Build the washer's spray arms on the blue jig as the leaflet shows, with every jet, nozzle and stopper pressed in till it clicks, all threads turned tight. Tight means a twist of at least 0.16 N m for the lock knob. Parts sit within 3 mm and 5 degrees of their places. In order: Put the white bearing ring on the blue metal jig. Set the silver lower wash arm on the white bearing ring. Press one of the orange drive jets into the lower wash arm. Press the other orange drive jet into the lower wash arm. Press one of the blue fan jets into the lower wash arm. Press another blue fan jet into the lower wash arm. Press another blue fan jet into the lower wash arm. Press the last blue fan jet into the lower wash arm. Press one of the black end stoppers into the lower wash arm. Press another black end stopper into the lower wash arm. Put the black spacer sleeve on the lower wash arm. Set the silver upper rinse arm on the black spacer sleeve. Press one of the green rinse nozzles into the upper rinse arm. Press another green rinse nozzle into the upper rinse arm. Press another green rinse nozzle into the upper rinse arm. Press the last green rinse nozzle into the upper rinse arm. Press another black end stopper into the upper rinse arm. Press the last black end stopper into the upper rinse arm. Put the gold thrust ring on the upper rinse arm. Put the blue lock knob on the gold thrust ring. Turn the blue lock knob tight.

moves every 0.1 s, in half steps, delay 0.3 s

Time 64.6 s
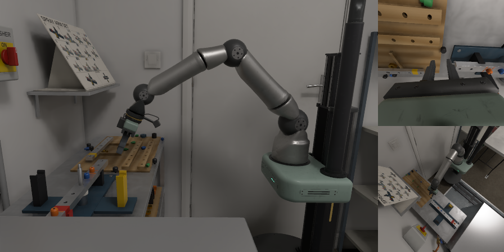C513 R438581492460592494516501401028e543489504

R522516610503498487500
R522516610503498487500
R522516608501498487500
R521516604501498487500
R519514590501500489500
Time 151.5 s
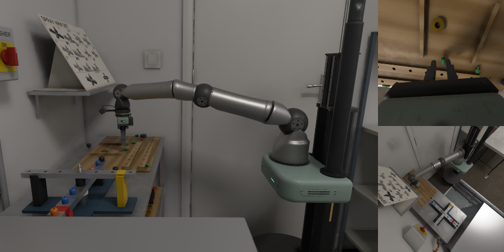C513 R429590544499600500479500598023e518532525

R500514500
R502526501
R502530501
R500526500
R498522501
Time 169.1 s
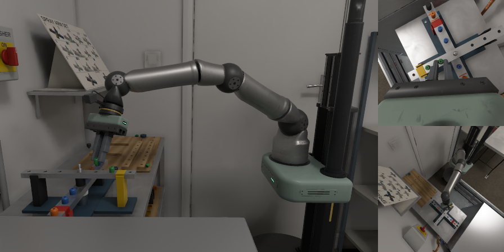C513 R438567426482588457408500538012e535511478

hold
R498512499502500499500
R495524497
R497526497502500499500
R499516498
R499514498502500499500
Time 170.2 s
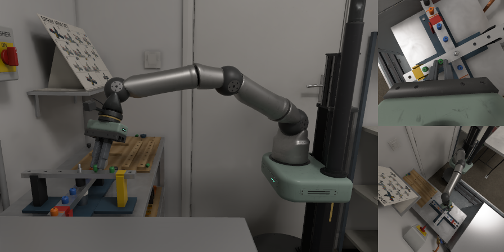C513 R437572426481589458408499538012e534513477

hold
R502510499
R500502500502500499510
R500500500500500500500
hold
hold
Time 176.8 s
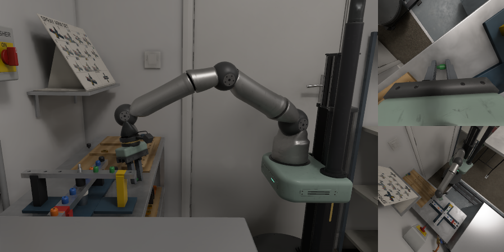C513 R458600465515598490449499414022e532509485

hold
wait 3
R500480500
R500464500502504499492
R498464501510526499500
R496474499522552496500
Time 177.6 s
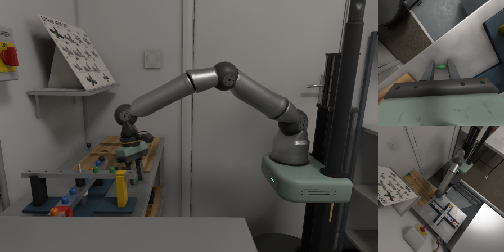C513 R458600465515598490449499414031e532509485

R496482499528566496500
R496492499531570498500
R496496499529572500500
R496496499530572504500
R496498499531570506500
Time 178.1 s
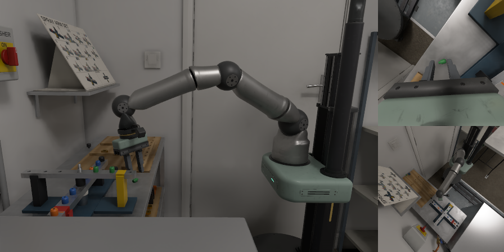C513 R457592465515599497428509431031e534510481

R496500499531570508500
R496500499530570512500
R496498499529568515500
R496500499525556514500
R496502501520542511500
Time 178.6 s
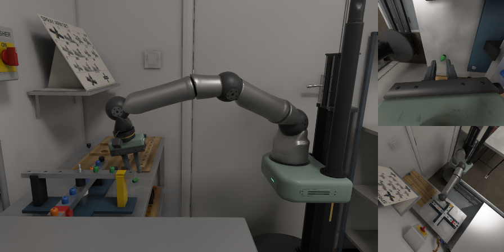C513 R456591465517597517401516504023e534519473

R500500500512524507500
R500500500
hold
hold
R500514500
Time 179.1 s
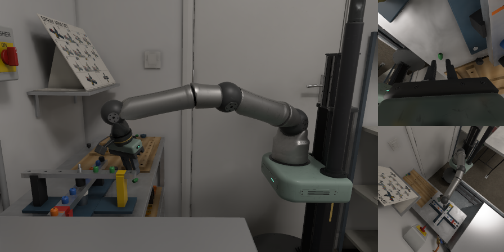C513 R455591465517594529413500550023e533526469

R500526500
R502532499499502498500
R502528499
R500524500
R500516500
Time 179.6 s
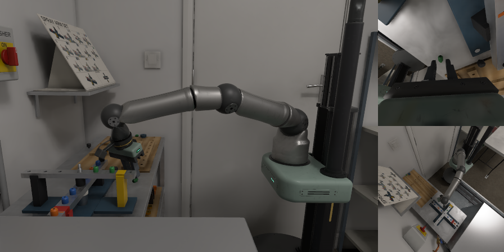C513 R455594465517594530413500550023e533527468

R500510500
hold
hold
R500500500500500500477
hold
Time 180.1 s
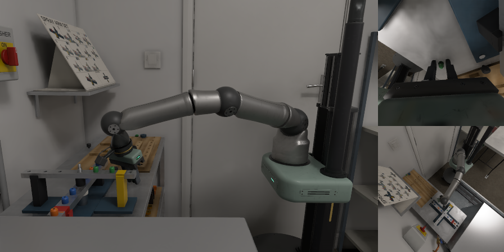C513 R455599465518594529414501551023e532529468

hold
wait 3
R498478501499500502500
R495456497495500504500
R481446483483500513500
R464450468470502525500
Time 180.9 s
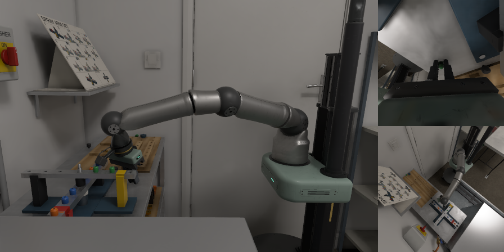C513 R455600465518594529414501551013e532529468

R454450461459504532500
R451456458455504533500e523438516
R449460458453504534500
R450460456453504534500
R448458456453504534500
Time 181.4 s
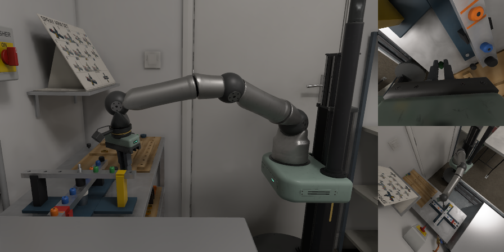C513 R450588460505599513414497552013e535516471

R448458456451504534500
R449460458451502534500
R450460456451502532500
R450460456451502532500
R446460455451502532500
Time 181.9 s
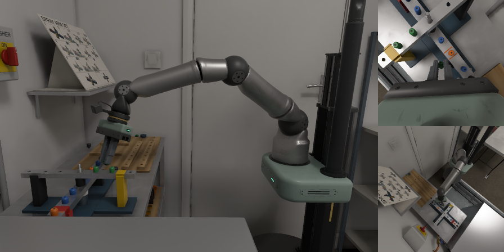C513 R434575447471589466418495557013e539504479

R437468453452502530500
R426476450456502527500
R423490455465500522500
R425506461477500515500
R438514472488500508500
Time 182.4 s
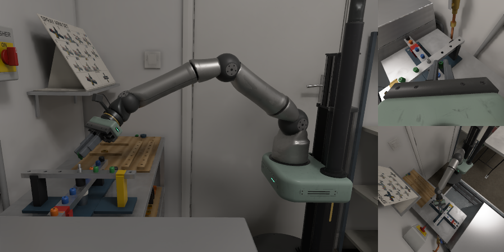C513 R420565434448554433420498560013e533504492

R457516481
R479510491
hold
hold
hold
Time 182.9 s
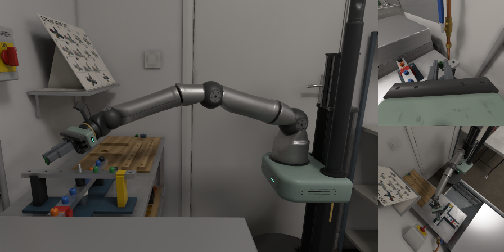C513 R402565425443534425420500560013e521529492

R499512498
R499520498
R499520498
R500514500
R500514500
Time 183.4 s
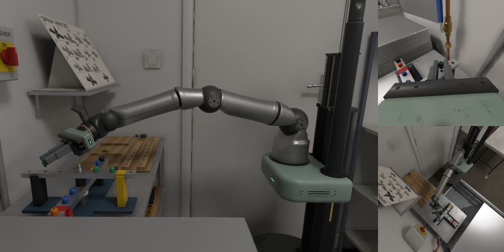C513 R402567424443534425420500561013e521531492

R500518500
R500522500501500498500
R500528500
R500532500503500495500
R500534500505500495500
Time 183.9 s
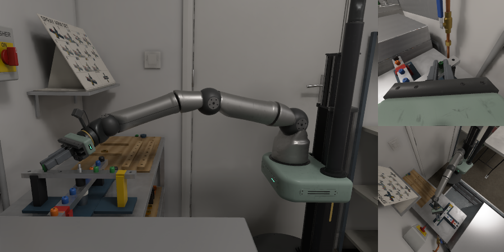C513 R401570424443533425420500560013e520533492

R502530501
hold
hold
R500522500
R500514500503500497500
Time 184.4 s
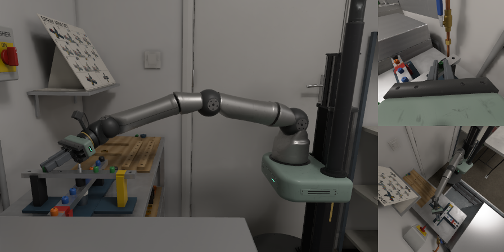C513 R401571424443533425420501561013e520534492

R500506500502500499500
R500500500502500499510
R500498500
hold
hold
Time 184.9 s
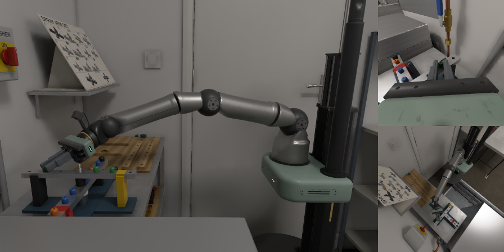C513 R401571424443534425420500560013e520534492

hold
hold
R500480500
R501460504501500502500
R506460528508500506500e514452504
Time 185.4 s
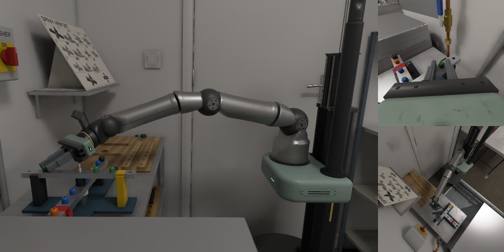C513 R401571424443534425420500560023e520533492

R508478560519500509500
R515496589531500514500
R518512609538498518509
R520518617542496517500
R519518621544494515500
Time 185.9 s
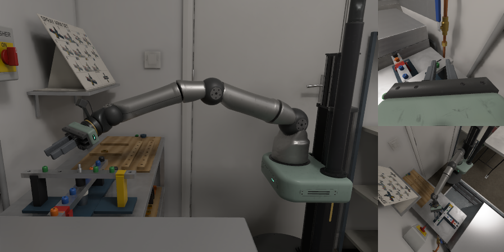C513 R403564433441538429421489560023e523524493

R521518621544494515500
R519520621544492515500
R521518619543492513500e519468522
R519518621543492511500e517474518
R521516619544490509500
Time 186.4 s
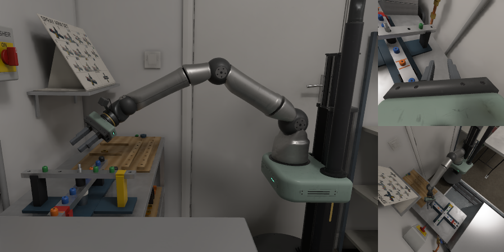C513 R408569466436553445423454545032e529506504

R519518621545488506500
R519518621543488507500
R519520621543488505500
R521518621544486502500
R519518621544484502500
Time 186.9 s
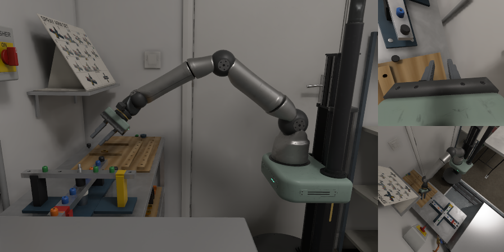C513 R414573500435566464426434513032e534498511

R519520621544484500500
R520518623543486498500
R521518621543484496500
R522518623544484494500e490510517
R519518619543482492500e488516516
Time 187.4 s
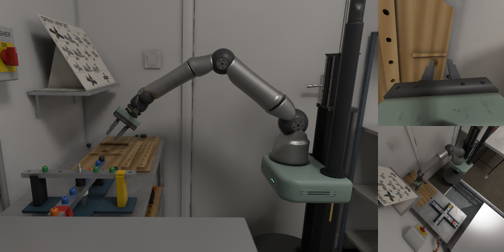C513 R419578534437576484429435474032e535497518

R519518619542482493500e488518524
R520520623541482491500e487522528
R522518623540482489500e487526528
R521518621540482487500e486530531
R520516617540482487500
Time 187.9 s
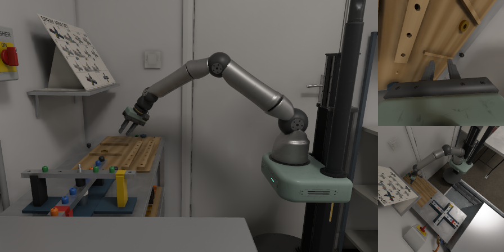C513 R425584568442581506433457440032e533500525

R516514603534484486500
R513512586528488488500
R509510564520492490500
R507506542513494494500
R504502522507496496500
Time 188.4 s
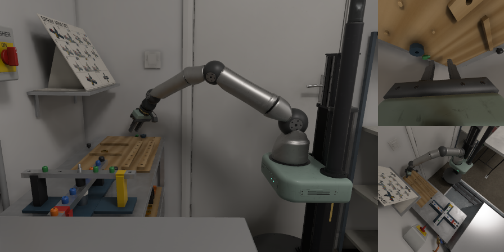C513 R429588597449582524441487420032e529508534

hold
hold
R500500500
R500502500
R498514499501504502500
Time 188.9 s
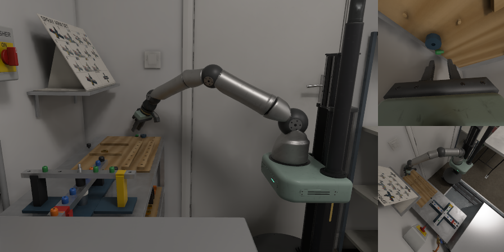C513 R431589607452582531445500416032e528512537

R496524499
R496528499500502500500
R498526501500502500500
R498524501
R500518500
hold
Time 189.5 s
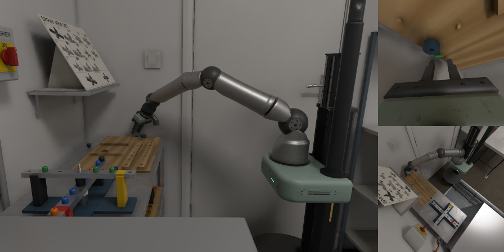C513 R430593607452582532444500417032e526514537

hold
R500502500500500500468
hold
hold
R499502498
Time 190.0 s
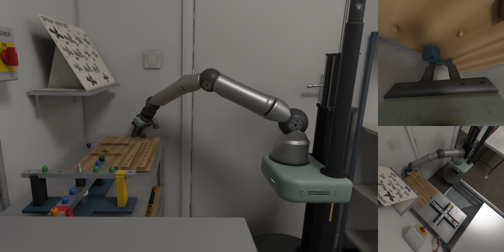C513 R430597607452582533443500418032e526516537

hold
hold
hold
R499480498
R502460491
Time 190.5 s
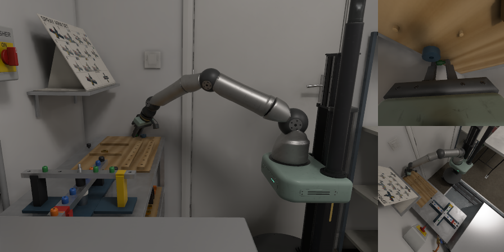C513 R430597607452582533443500418022e526516537

R508460460500504500500
R513478426499508498500
R515490398499510498500
R521496388499512498500
R522500384499512498500e511480389
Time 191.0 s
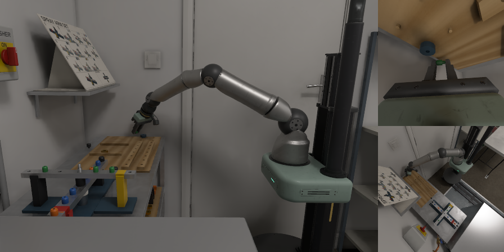C513 R431591603453582533442499418022e527511533

R521500382499510498500
R519500383499510498500
R519500383500512500500
R521502382502512499500
R521502382501512498500
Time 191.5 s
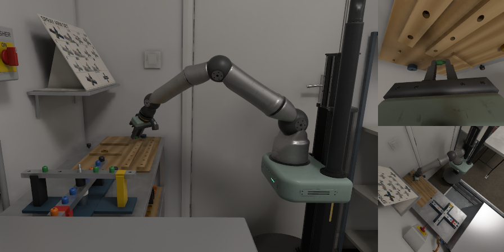C513 R436590572457582537435500424022e531503506

R519502383499512498500
R519502383500510500500
R521500382500510500500e539528408
R521500382500512500500e540534412
R519500381502512499500
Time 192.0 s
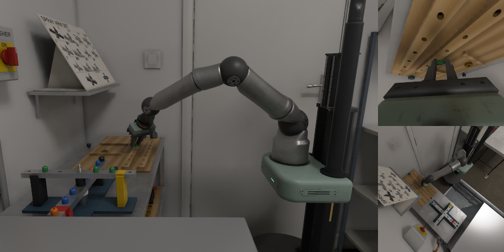C513 R442590539462583541426500432022e539505478

R519500383502510499500
R520502384500510500500
R522502384500510500500
R521502382499512498500
R520502384502512499500
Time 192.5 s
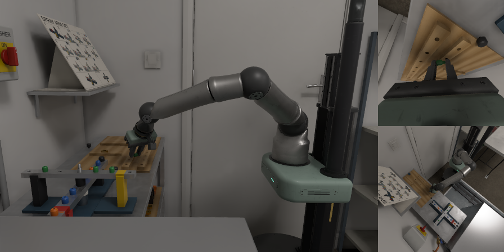C513 R449590503466582546419500441022e550513455

R517508398502510499500
R514516415500506500500e515536473
R508528448500504500500
R504534478
R500522494
